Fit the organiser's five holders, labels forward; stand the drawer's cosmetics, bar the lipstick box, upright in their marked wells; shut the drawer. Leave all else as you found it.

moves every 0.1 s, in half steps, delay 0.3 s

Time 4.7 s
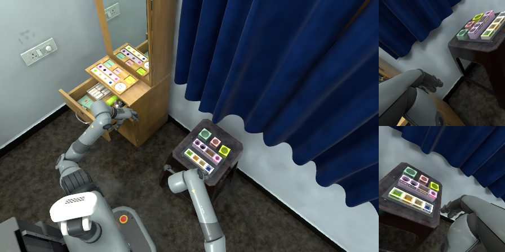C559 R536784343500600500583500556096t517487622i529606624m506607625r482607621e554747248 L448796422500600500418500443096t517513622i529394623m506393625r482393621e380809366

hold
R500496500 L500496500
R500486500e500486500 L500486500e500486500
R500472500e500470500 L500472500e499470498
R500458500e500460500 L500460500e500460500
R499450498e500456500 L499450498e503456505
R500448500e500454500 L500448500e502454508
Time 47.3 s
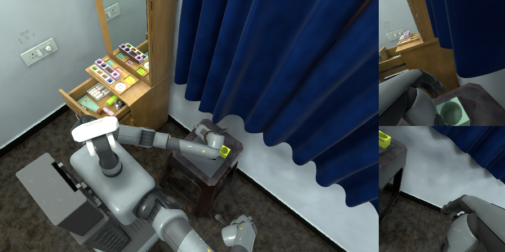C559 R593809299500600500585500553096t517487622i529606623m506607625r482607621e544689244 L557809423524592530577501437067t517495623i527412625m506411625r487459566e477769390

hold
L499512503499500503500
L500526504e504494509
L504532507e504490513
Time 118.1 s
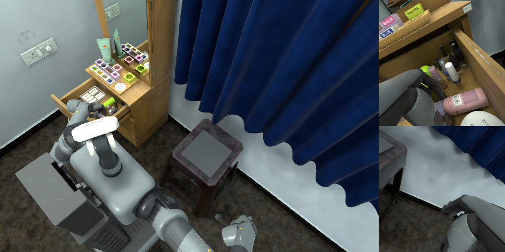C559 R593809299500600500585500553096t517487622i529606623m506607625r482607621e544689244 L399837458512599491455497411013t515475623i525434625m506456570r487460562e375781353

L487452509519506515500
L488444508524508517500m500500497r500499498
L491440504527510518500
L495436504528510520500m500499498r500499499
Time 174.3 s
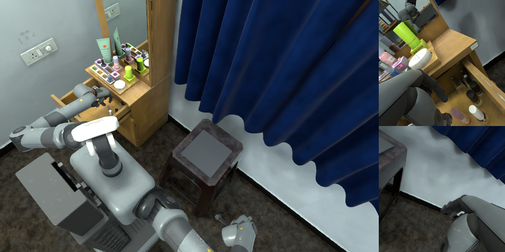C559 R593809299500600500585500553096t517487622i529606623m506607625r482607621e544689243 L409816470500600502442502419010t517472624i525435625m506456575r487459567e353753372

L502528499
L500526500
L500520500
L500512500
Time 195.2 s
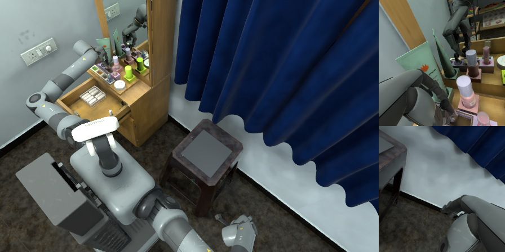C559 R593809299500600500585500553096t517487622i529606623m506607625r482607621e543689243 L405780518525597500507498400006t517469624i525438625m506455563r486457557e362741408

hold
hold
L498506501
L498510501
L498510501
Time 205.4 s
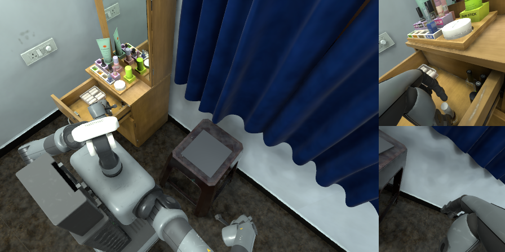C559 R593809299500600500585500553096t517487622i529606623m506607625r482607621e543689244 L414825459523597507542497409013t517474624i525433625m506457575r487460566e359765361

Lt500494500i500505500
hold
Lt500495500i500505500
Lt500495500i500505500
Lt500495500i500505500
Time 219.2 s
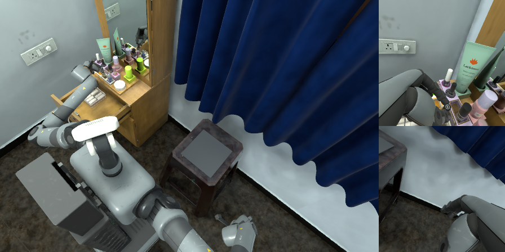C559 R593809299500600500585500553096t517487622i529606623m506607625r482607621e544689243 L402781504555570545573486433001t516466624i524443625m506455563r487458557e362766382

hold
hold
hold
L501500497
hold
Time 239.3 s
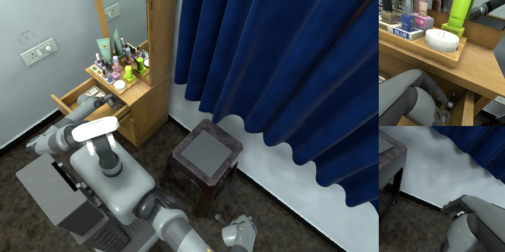C559 R593809299500600500585500553096t517487622i529606623m506607625r482607621e543689243 L424825470571568486496483401000t516466623i524443625m506456572r487460564e361768370

L432436538502506499500
L436434542t503492498m500500497r500500497
L442432549499504498500i500508498m500500497r500499498
L443432552499504498500m500500497r500499498
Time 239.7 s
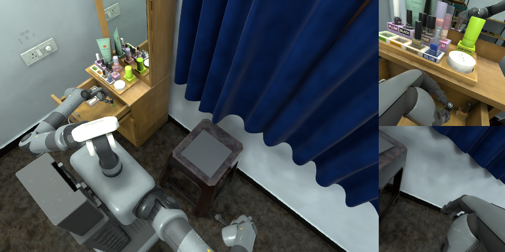C559 R593809299500600500585500553096t517487622i529606623m506607625r482607621e543689244 L409813476571568485494485401000t516465623i524443625m506456568r487460560e357762372

L447434555502504499500m500500497
L449434559502504499500m500499498r500499499
L454436565502504499500
L458440569502504499500e513464576
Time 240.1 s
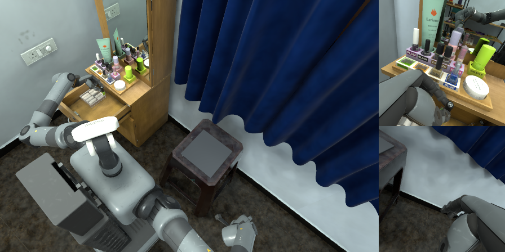C559 R593809299500600500585500553096t517487622i529606623m506607625r482607621e543689244 L397798487572568483491485402000t516465623i524443625m506456565r487459558e357758381

L461446575500504500500
L466454581500504500500
L476472579502502499500
L485490574502502499500
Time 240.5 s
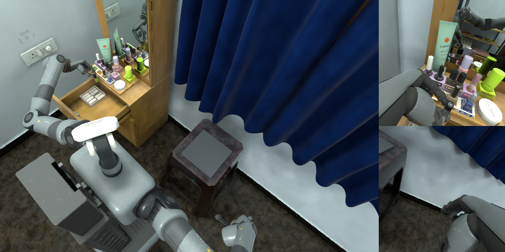C559 R593809299500600500585500553096t517487622i529606623m506607625r482607621e543689244 L387785502572567481487486402000t516465623i524443625m506455564r487458557e360751398

L492506562
L499516547
L502516528
L503508510
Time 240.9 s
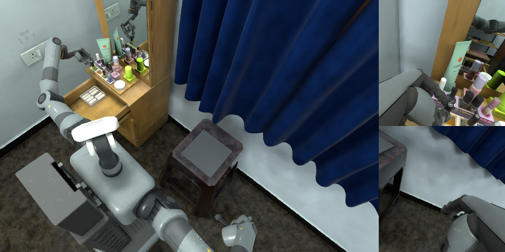C559 R593809299500600500585500553096t517487622i529606623m506607625r482607621e543689243 L383781518572566480485486402000t516465623i524443625m506455564r487458557e374743420

hold
hold
hold
hold
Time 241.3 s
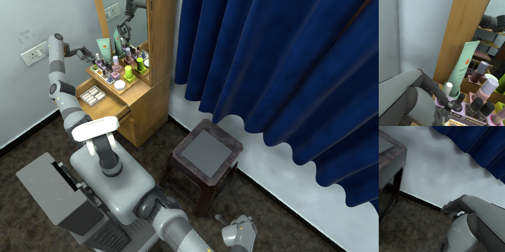C559 R593809299500600500585500553096t517487622i529606623m506607625r482607621e543689243 L383784521572567480485486402000t516465623i524443625m506455564r487458557e380740426

hold
L501498502
hold
hold
hold
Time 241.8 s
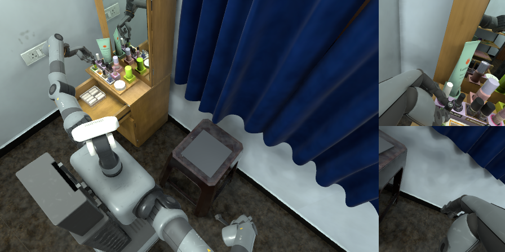C559 R593809299500600500585500553096t517487622i529606623m506607625r482607621e543689244 L383784521572567480486486402000t516465623i524443625m506455564r487458557e380740426

L496500502
L496502500497500499500
hold
hold
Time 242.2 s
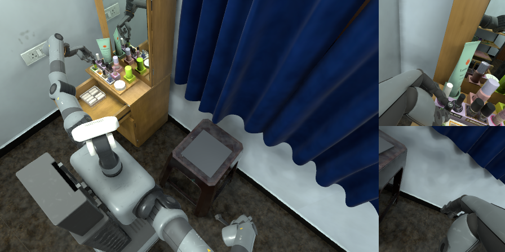C559 R593809299500600500585500553096t517487622i529606623m506607625r482607621e543689244 L383784521572567480486486402000t516465623i524443625m506455564r487458557e382739428

hold
hold
hold
R500502500 L500498500
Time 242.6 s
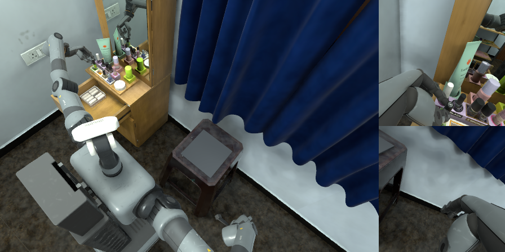C559 R593809299500600500585500553096t517487622i529606623m506607625r482607621e543689243 L383784521572566479486485402000t516465623i524443625m506455564r487458557e384737429

R500508500e500506500 Le493506495
R500514500e500514500 L500498500e483516488
R500520500e500520500 Le480524487
R500526500e500526500 L500496500e483526488
R500532500e500532500 Le483528488
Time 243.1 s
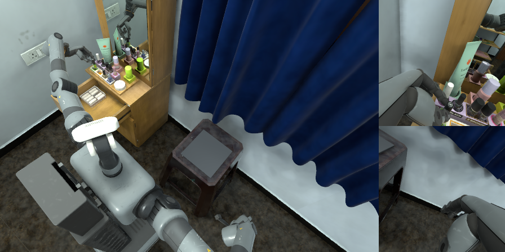C559 R593810299500600500585500553096t517487622i529606623m506607625r482607621e544691244 L383784521572566479486485402000t516465623i524443625m506455564r487458557e382739428

R500536500e500536500 Le484530490
R500538500e500538500 Le487530491
R500540500e500540500 Le488526495
R500540500e498540501 Le491526495
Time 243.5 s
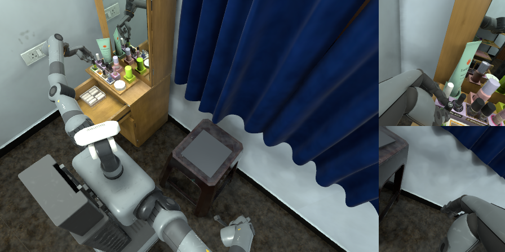C559 R593817299500600500585500553096t517487622i529606623m506607625r482607621e544698244 L383784521572566480486485402000t516465623i524443625m506455564r487458557e378745426

R500536500e497536499 Le492524497
R500532500e499532498 L499500498i499509497r500499499e495520498
R500528500e500528500 Le497518499
R499522498e500522500 Le497514499
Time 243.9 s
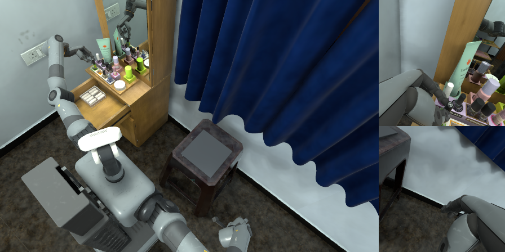C559 R593826299500600500585500553096t517487622i529606623m506607625r482607621e544707244 L383784521572566480486485402000t516465623i524443625m506455564r487458557e376751424

R499516498e500514500
R500508500e500508500 L500500500
hold
hold
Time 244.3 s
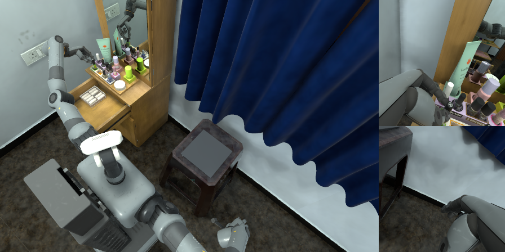C559 R593830299500600500585500553096t517487622i529606623m506607625r482607621e543711244 L383784521572566480486485402000t516465623i524443625m506455564r486457556e376754424

hold
L500500500500498500500
L499502498499490498500
L496502497497482499500
L493502495497478499500
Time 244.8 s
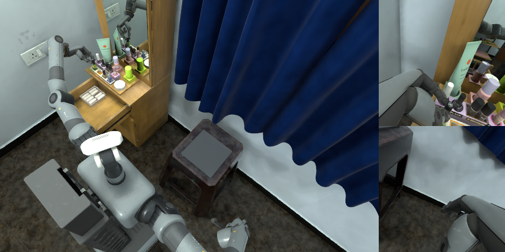C559 R593831299500600500585500553096t517487622i529606623m506607625r482607621e543712244 L383784521572566480486485402000t516465623i524443625m506455564r486457556e375755424

L496500495496478497500
L496502495496478497500
L496500497499480498500
L496506497499488498500
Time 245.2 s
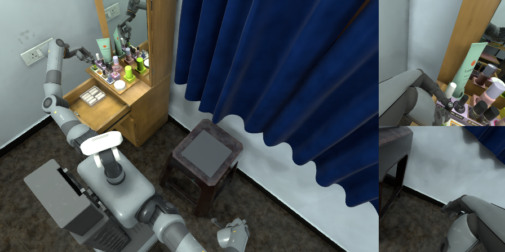C559 R593831299500600500585500553096t517487622i529606623m506607625r482607621e544712244 L382784521575565488499484401000t516465623i524443625m506455564r486457556e367758415

L499510498
L500514500
L500512500500500500500
L500506500
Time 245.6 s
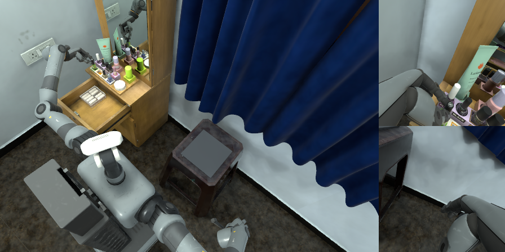C559 R593831299500600500585500553096t517487622i529606623m506607625r482607621e544712244 L382785521577564496510482402000t516465623i524443625m506455564r486457556e363760410

hold
hold
L500504500t503493498
L500508500
